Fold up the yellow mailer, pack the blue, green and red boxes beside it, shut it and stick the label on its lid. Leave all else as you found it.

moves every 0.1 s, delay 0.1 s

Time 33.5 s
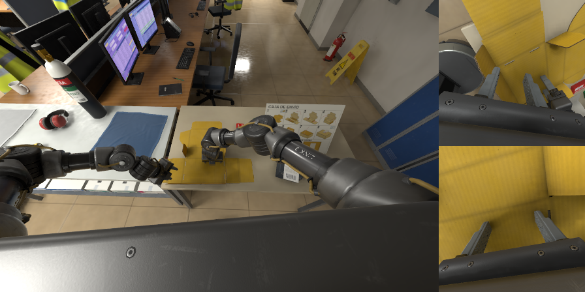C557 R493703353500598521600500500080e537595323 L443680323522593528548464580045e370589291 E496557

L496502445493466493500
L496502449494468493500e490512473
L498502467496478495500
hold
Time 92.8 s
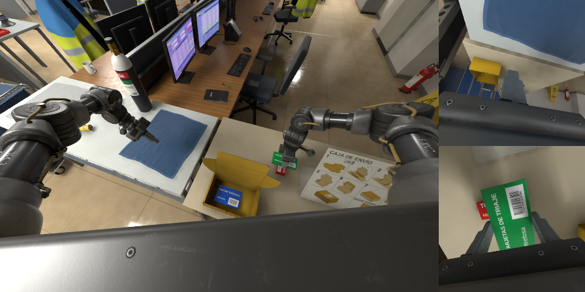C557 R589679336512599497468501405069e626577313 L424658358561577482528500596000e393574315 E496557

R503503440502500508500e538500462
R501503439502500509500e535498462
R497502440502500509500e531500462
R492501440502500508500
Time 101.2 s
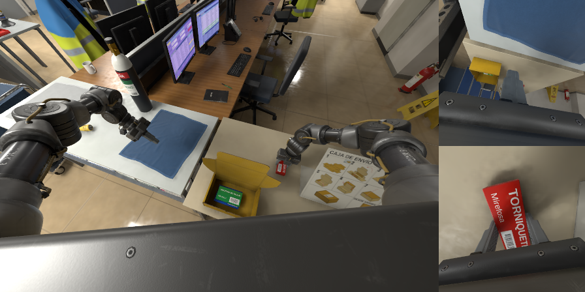C557 R595702347500600500594500465048e619587313 L424658358561577482528500596000e393574315 E496557

R500500500500500500490
hold
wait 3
R500478492
R499458483500501500500
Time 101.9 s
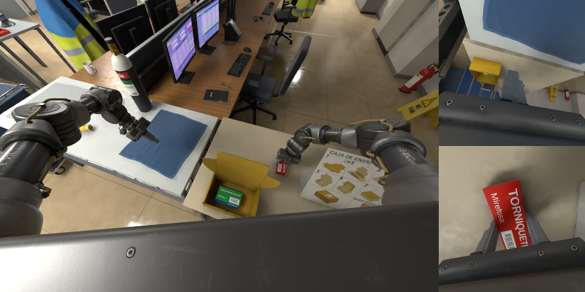C557 R595702347500600500594500465048e619588313 L424658358561577482528500596000e393574315 E496557

R498450475500503501500
R496458467500505502500
R493470457500511504500
R490481450501517507500
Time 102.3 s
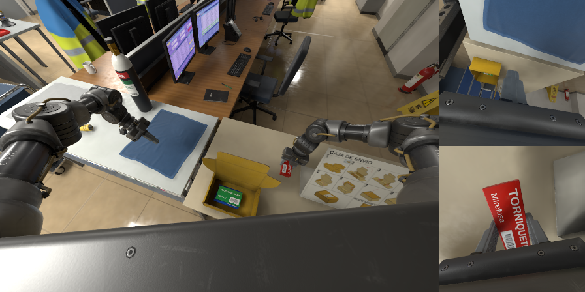C557 R594685337499600501592502460048e631578308 L424658358561577482528500596000e393574316 E496557

R488490444501520508500
R488493442501521509500e527497464
R487495441500522509500
R485496441499524510500
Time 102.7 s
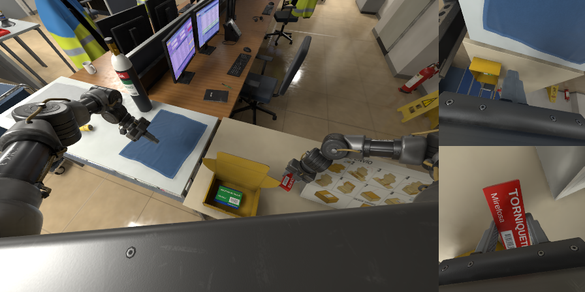C557 R589681315489599504577511437048e642575294 L424657358561577482528500596000e393574315 E496557

R483498442498525511500
R480499445498526511500
R475498449497526509500
R468496454495526506500
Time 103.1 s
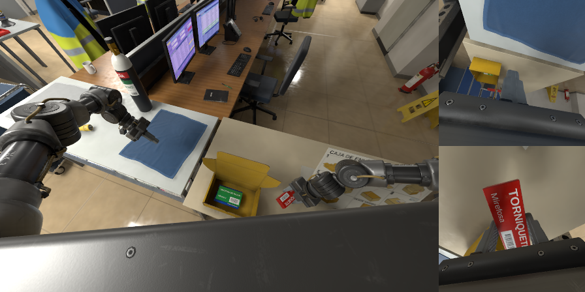C557 R582680293478597508549518415048e650576280 L424657358561577482528500596000e393574315 E496557

R460495462494526504500
R456495470493525502500e479529520
R457496483494521500500e468530537
R461496494494517497500e454528555
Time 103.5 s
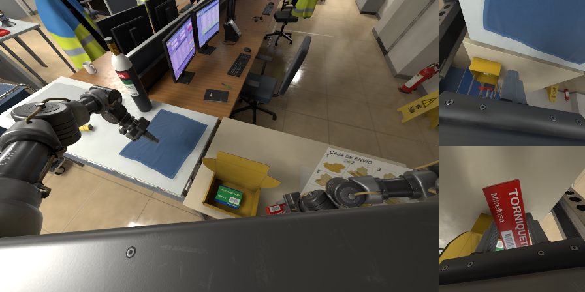C557 R565678279476597508513512402048e644588284 L424657358561577482528500596000e393574316 E496557

R464496502495515496500e437521571
R466496507495514495500e419510582
R467497512495514494500e405500583
R467498515495513493500e399492572
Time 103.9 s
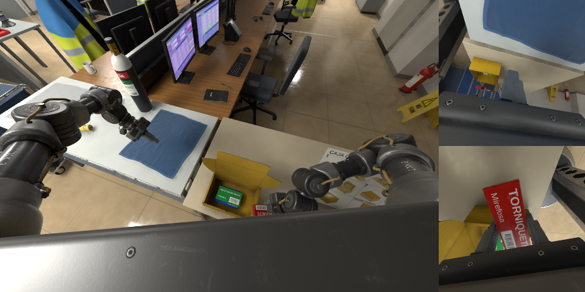C557 R551677280482598506494505400048e616593312 L424657358561577482528500596000e393574315 E496557

R462498519496512492500
R455499522498512492500
R449500526499511492500
R448501527499510493500
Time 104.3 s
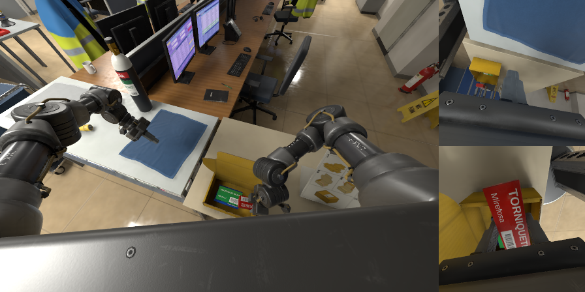C557 R534676288492600504478502402048e579588330 L424657358561577482528500596000e393574315 E496557

R448501528499509493500
R451501525499509494500
R466500517500506496500
R485500507
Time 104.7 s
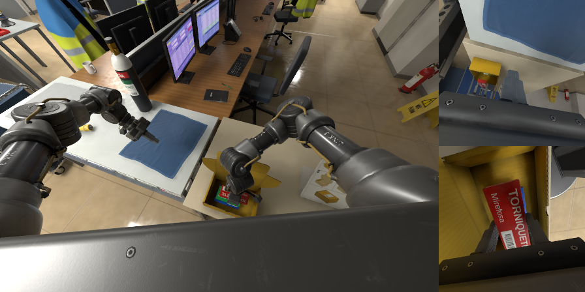C557 R517677297501600503468503405048e562585332 L424657358561577482528500596000e393574315 E496557

R498500501
hold
hold
hold
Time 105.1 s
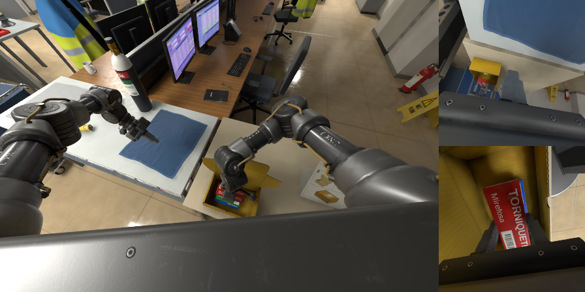C557 R515677298501600503467504406048e557585332 L424657358561577482528500596000e393574315 E496557

R500516502e503508496 L510500494500502500500e490498495
R500532504e506519492 L522500488500504500500e485499491
R501538504e507524490 L530500484500506500500e486500491
R501531503e506520491 L531499484500506500500e492504494
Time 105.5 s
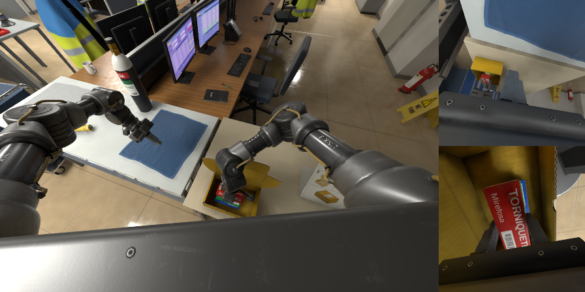C557 R516685299502600503467503406048e559588330 L430658355561577479532500595000e391574314 E496557

R501524502e504515493 L531499484500506500500
R500518502500500501518 L530500485500505500500
R499510500 L529500485500505499500
R500500500 L529500484500506499500
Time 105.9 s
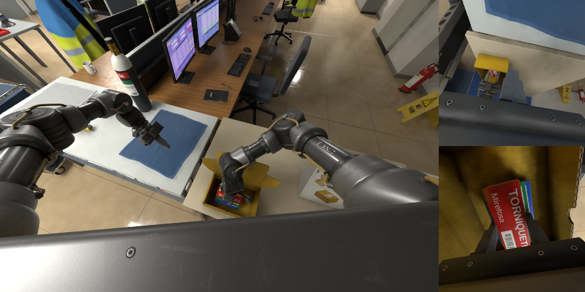C557 R515694300501600503467503406062e561595327 L443658349559577475540500592000e388576312 E496557

R501478497 L530499484500506500500
R503458494501500500491 L530499485500506500500
R513455489501500503500 L530499485500506500500
R527466485502500507478e531482509 L530500484500506499500
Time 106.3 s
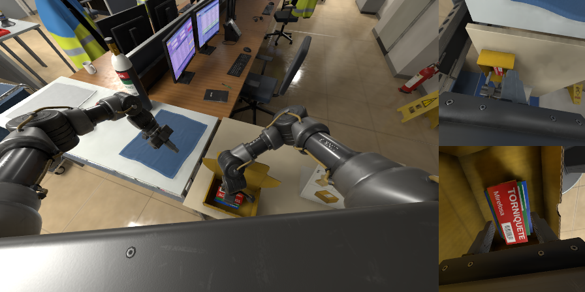C557 R517682298499600504467504406065e561589330 L454657343557577470547500588000e390578312 E496557

R541478481502500511500 L530500484500506500500
R549484479502500513481 L531499485500505500500
R550488480502500514500 L529499487500505500500
R547490482502500513488e613508459 L527499487500505500500
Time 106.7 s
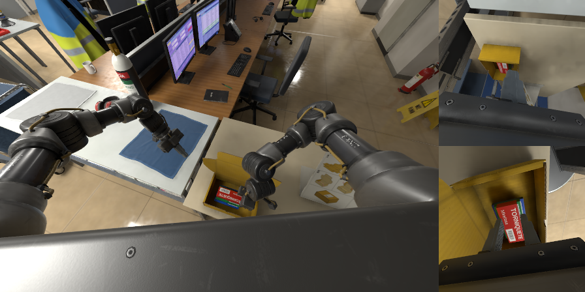C557 R534675290483598507467501406031e590589327 L465658337554577466553500585000e394581314 E496557

R542490485502498512500e619505438 L519500490
R539488489502496512500e616497419 L509500494
R539487492503494512489e606487408
R543484495504492514500e592469404
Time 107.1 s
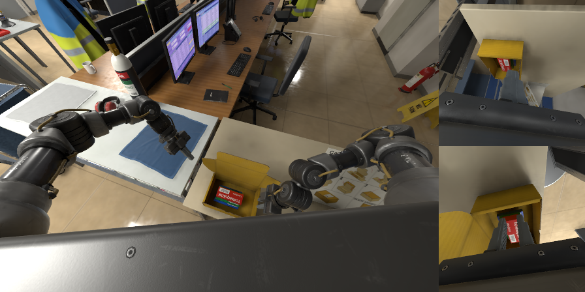C557 R547671286470595508470498405012e623590309 L470657334553577464556500583000e396582314 E496557

R548482497504490517493e575452408
R549479505505490518500
R546478514505490518500
R539478527504491516500
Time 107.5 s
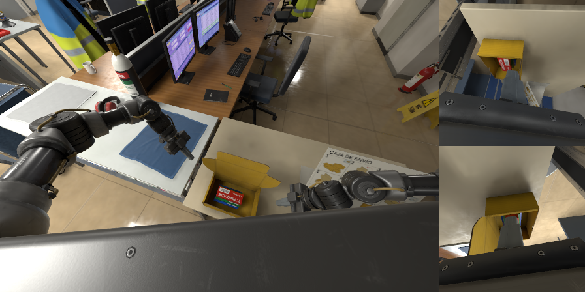C557 R565664286450586508483499402000e652574276 L470657334553577464556500583000e396582315 E496557

R531478538503492514500
R519485531501494509500
R509493516500497505500
R501499503
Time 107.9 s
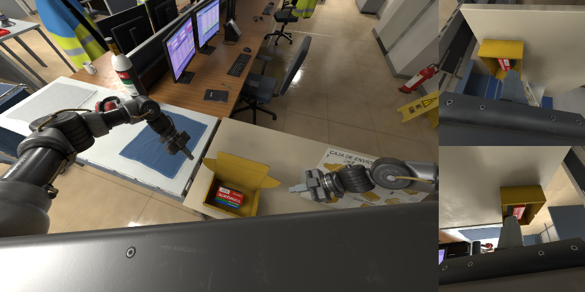C557 R577657297436577504493500400000e658562264 L470658334553577464556500583000e397582314 E496557

hold
hold
hold
hold
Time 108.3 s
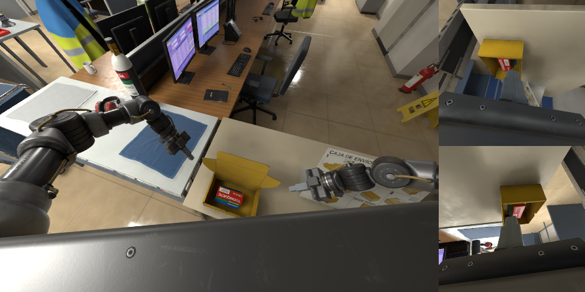C557 R577657298436576505493500400000e658562265 L470657334553577464556500583000e397582315 E496557

hold
R499501500
hold
hold
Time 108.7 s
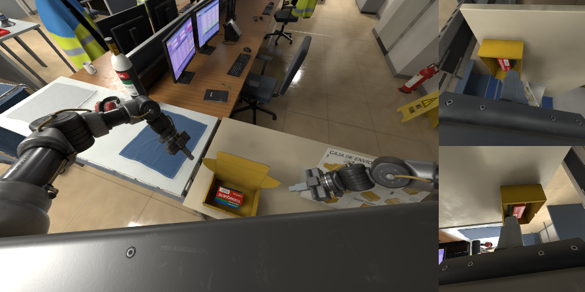C557 R576657298436576505492500400000e658562265 L470657334553577464556500583000e397582315 E496557

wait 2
R500499502 L499500501 B499500498
R499499504 L498500502 B498500496
R498500505501499500500 L497499503 B496500494
R497500507 L497499504 B494500492
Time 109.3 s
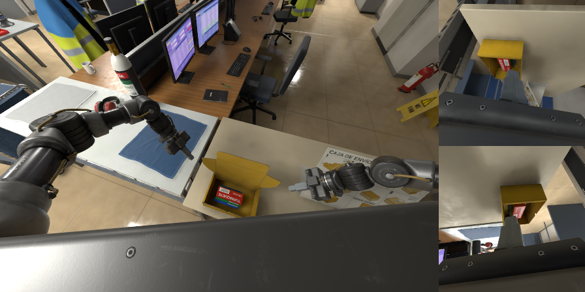C557 R576657298436576505492500400000e658562265 L470658335553577464556500583000e397581314 E496557

R497500510500499500500 L496500506500499500500 B493500490
R496499512500499500500 L494500507 B492500488
R495500515500498500500 L492500508500498500500 B490500486
R493500517500497500500 L490499509500497500500 B489500484
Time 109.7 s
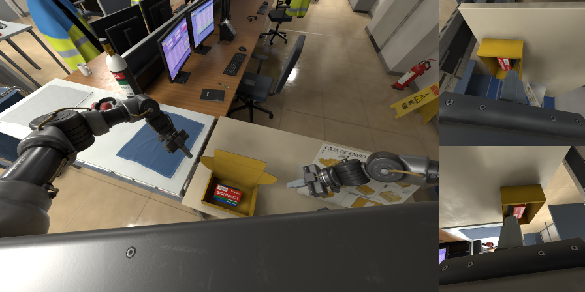C557 R575657303436576504494500400000e657564268 L468657337554577465555500584000e398581315 E496557

R491500519500497500500 L488499509500497500500 B488500482
R490499521500497500500 L487499510500497500500 B487500481
R489500523500497500500 L485500510500497500500 B486500480
R488500524500497500500 L483500510500496500500 B485500479
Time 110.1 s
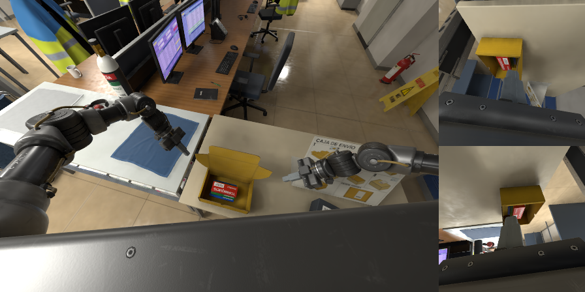C557 R572657309435576501498500400000e655566275 L464657341555576466552500585000e396580315 E496557

R486500526500496500500 L482500510500496500500 B484500478
R484500526500496499500e485505530 L481500510500496500500 B484500476
R484499527500495499500 L481500510500496500500 B484500476
R483500528500495500500 L479501510500495500500 B483500475
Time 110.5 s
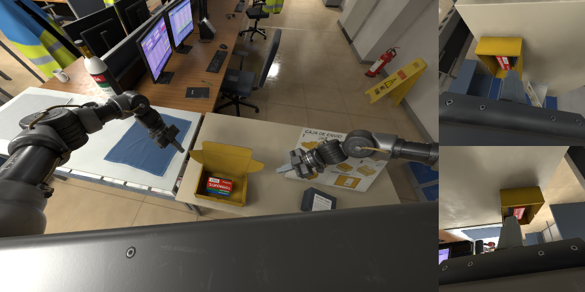C557 R567657319436576498503500400000e650569285 L457657345557576469547500588000e394579314 E496557

R482500529500495500500 L478500510500495500500 B482500475
R480500528500495500500 L477500509501495500500 B482500475
R480499528501495500500 L477499508500495500500 B483500475
R479500528501495500500 L477500508500495500500 B483500475
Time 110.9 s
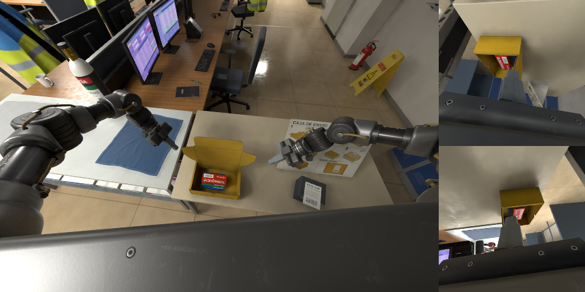C557 R559657332436576493511500401000e641572297 L448657349559576474541500591000e391577313 E496557

R479500528500495500500 L476500509500495500500 B483500475
R478500527500495500500 L477500507500495500500 B483500476
R478500525500496499500 L476500505500495500500 B484500477
R478500523500496499500 L477500504500495500500 B485500478
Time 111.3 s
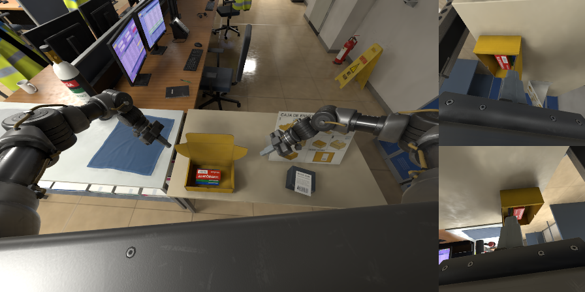C557 R551657342436576489518500402000e631574308 L439657352561576478534500594000e388576311 E496557

R478499523500495500500 L477500504500495500500 B485500479
R479500522500495500500 L478500504500495500500 B486500480
R480500520500496500500 L479500502500496500500 B487500482
R481500517501496500500 L481500501500496500500 B489500484
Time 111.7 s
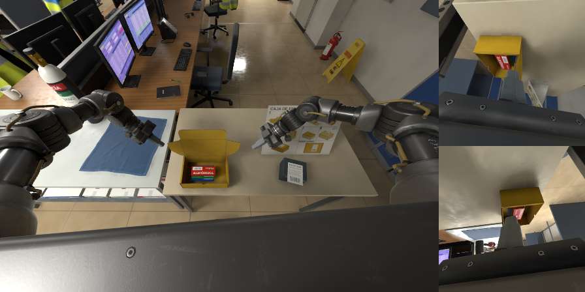C557 R542657351437576484524500403000e620574318 L430657354562576482528500596000e385575310 E496557

R481500516500496500500 L482500500500496501500 B489500486
R482500514500496500500 L483500500500496500500 B491500487
R484499512500497500500e478496513 L484500499500497500500 B492500489
R486500510501498499500 L486501499500497500500 B494500491
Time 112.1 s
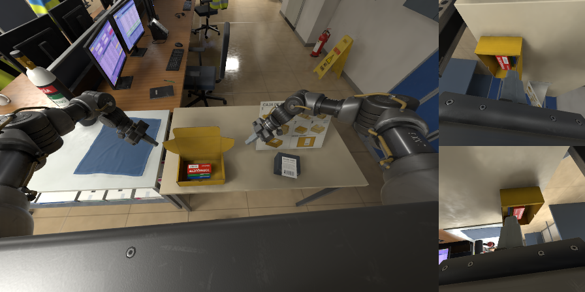C557 R536657357438576481528500404000e612574324 L424657354563577485523500597000e382575308 E496557

R488500508500498500500 L488500499 B495500494
R490501505500498500500 L490500498500498500500 B497500496
R491500504500498500500 L492500497500498500500 B498500498
R493500502 L494500496
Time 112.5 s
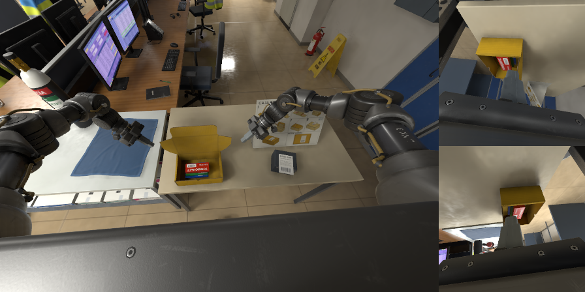C557 R531658360439576480532500405000e604574328 L418658353563577487520500598000e379575306 E496557

R495500501500499500500 L496500497500499500500
R497500501 L497500498
R498500501 L498500499
hold
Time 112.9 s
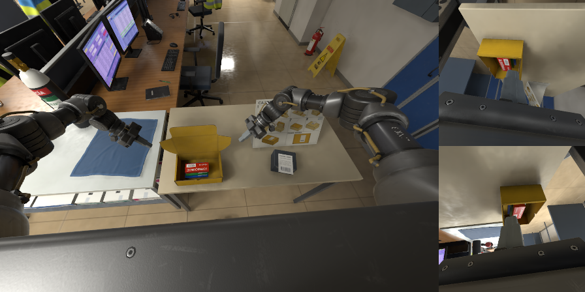C557 R529658361439576479533500406000e603574328 L417658352563577488519500598000e378575304 E496557

hold
hold
R486499506 L514500507
R474499511500499500500 L526499514500499500500
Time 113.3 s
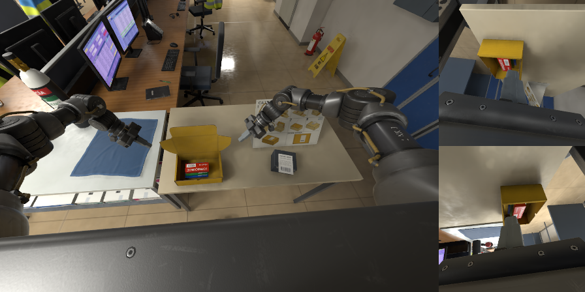C557 R528658361439576479533500406000e602574328 L417658352563577488519500598000e377575304 E496557

R473499510 L528500513
R483500503 L518500506
R492500494 L510501496
R497499487 L506499489
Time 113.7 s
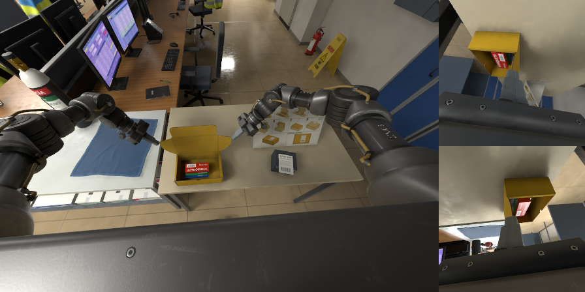C558 R520658363439576478534500406000e594574331 L426658356563577488518500598000e382576306 E496557

R500499484 L504499484
R500500483 L504499483
R498502481 L505502482
R497503480 L506503481
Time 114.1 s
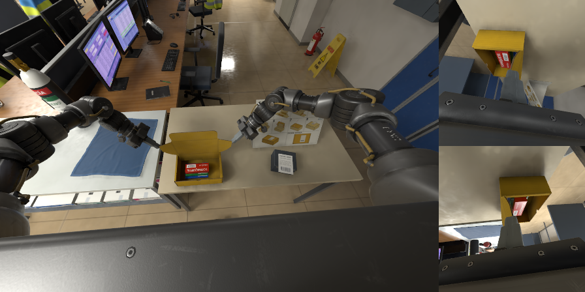C557 R519658358439577478534500406000e598575330 L427658350563577489518500598000e376578303 E496557

R494503479 L509503480
R491503478 L513503479
R486503477500502500500 L518504480500499499500
R481504478500504500500 L521505481500496499500
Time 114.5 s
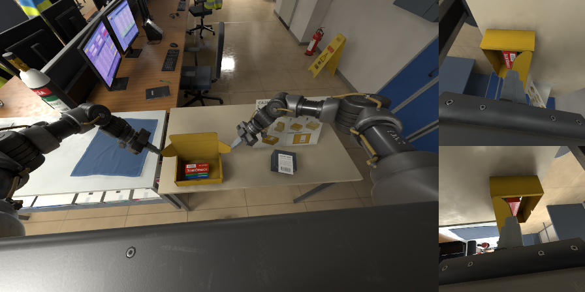C557 R517659349440577479533500406000e603578327 L431659342563577489517500598000e370581295 E496557

R478505480500509501500 L524505483500491499500
R476505482500513501500 L525505486500487500500
R475503486500516501500e502515493 L527503490500484500500
R478501490500516500500 L523501494500484500500
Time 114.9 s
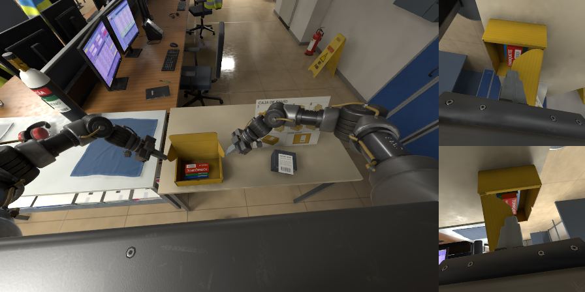C557 R508660342437577489518500402000e604584324 L441661336564577499502500600000e366587286 E496557

R501500496500511500500 L500499497500489499500
R526499502 L474499498
R541498508 L459498501
R539497511500500502523 L461497504500500499523
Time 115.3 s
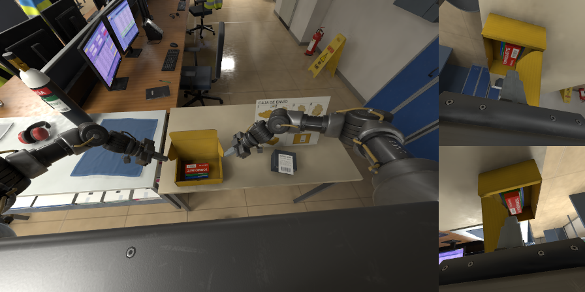C557 R512660341436577495508500400000e608585322 L437660335564577505492500600000e364587282 E496557

R525494520500500508500 L473494515502500493500
R511492529501500514540 L484492527503500486540
R500490536501499518540 L494490536504500482535
R496490538502499518530 L497489539505500482500
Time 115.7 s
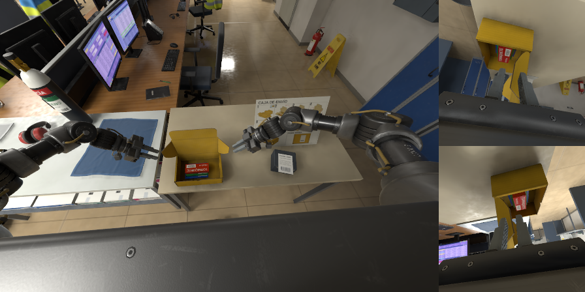C557 R520657352425566496508503400031e616585317 L427657344575566507492498600039e363586283 E496557

R497493526501500513500 L499493526504500488500
L500497511
hold
hold
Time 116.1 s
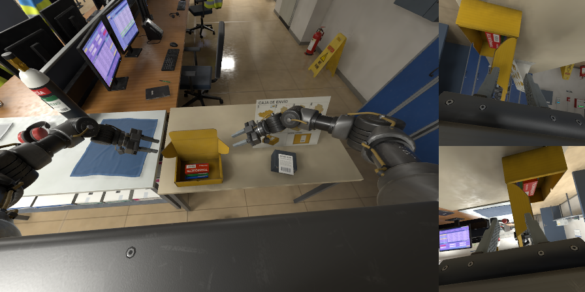C558 R520655358418557496508504400046e614587316 L427656350582557509492496600046e366587286 E496557

hold
hold
hold
R500501501 L500501501
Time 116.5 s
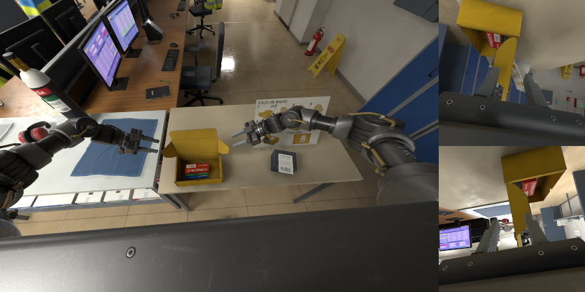C557 R520655358418557496508504400046e614587317 L427656351582557510492495600046e366587286 E496557

L501501500
R500500500
hold
hold
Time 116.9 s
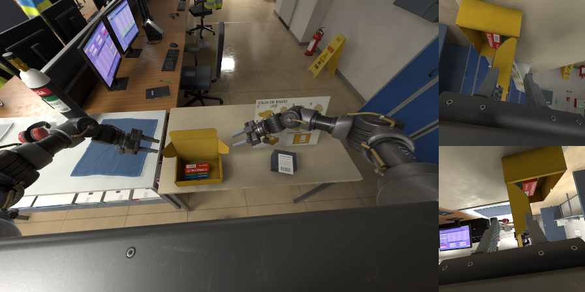C557 R520656359418557496508504400046e614587317 L427656351582557510492495600046e366587287 E496557

R489500498500500500494 L511500500500501500495
R478500495501500500500e489501507 L523499500
R472500493501499500503e486503507 L529499498
R474499493501500499513 L526499497500500500509
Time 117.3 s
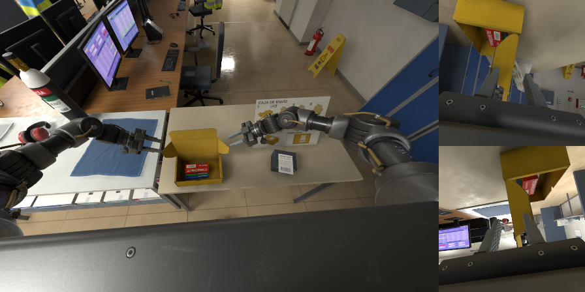C557 R514656357418557496508505400040e612587318 L433656351582557509493495600041e367588287 E496557

R477499493 L524500497
R477499493500500500508 L524499498501500500512
R478500495 L524500499e504503502
R478500497500500501495 L524500501500500500495
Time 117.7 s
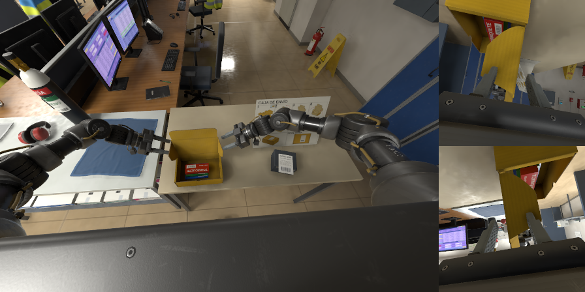C557 R505655355418558496508505400053e608589320 L442656350581557509493495600053e369591287 E496557

R479500499 L521500503
R481500500500500500495 L519500503500500500495
R484500501 L515500504
R487500503500500500495 L512500504500500500495
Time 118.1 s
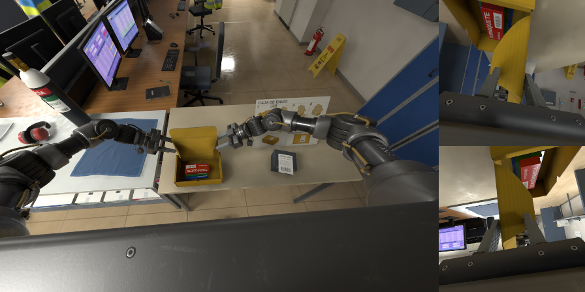C557 R498656355418558496509505401043e602591322 L450656351581557509493495600043e371592289 E496557

R492500506 L507500503
R496500508500501500495 L503500502500500500495
L501500501
R500500503500500500495 L500500500500500500495
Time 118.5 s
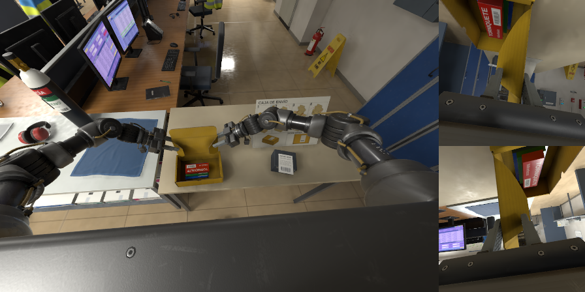C557 R495656357418558496508505400033e598591323 L452656352581557508493495600034e373593291 E496557

hold
R500500500500500500495 L500500499500500500495
hold
R500500500500501500495
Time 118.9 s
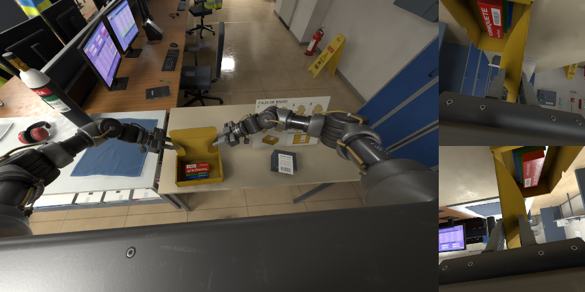C557 R495655357418557496509505400025e598591324 L452656352581557509493495600025e373593291 E496557

hold
R500500500501500500495
hold
R500500500500500500495
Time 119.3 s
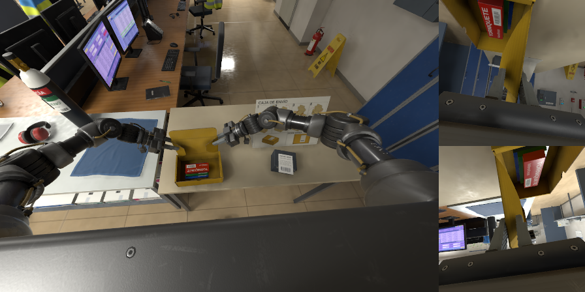C557 R495655357418558496508505401016e598591323 L452656352581557509493495600025e373593291 E496557

hold
R500500500500500500496
hold
R500500500500500500497
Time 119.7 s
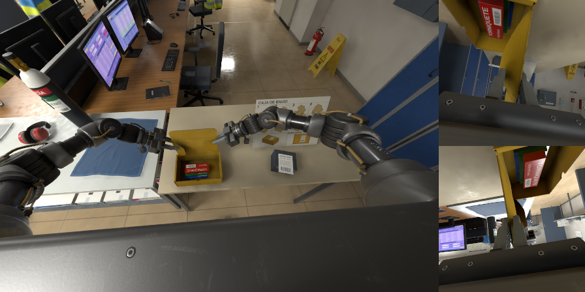C557 R495655357418557496509505400007e598591324 L452656352581557508493495600025e373593291 E496557

hold
R500500500501501500500
R500500498503501500500 L501500498502499500500
R500500495505501500500 L501500495505499500500
